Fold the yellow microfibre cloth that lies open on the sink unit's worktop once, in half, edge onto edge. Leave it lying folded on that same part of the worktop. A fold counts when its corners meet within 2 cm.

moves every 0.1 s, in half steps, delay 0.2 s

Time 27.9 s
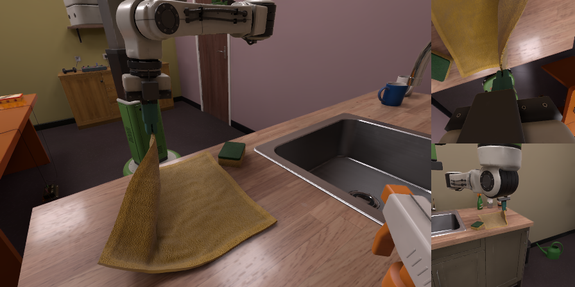C528 R460553368489599494411488456002e528494420

R562540563488500527500e554568646
R550542553489500522500
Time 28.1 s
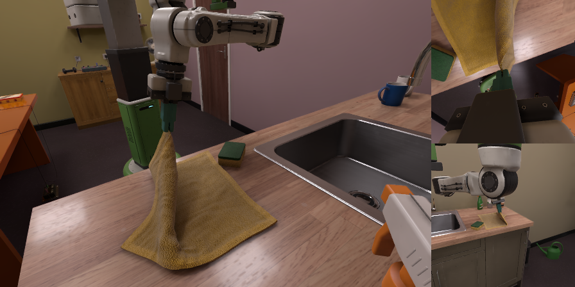C528 R470557378477597489413475457002e541504443

R537536540493500518500
R525528526494500513500
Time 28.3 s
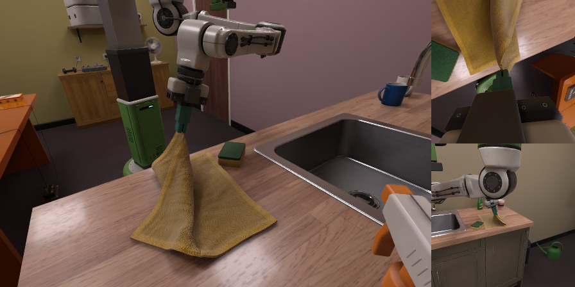C528 R475561384469594485416466458002e545510457

R514518514
R506508505
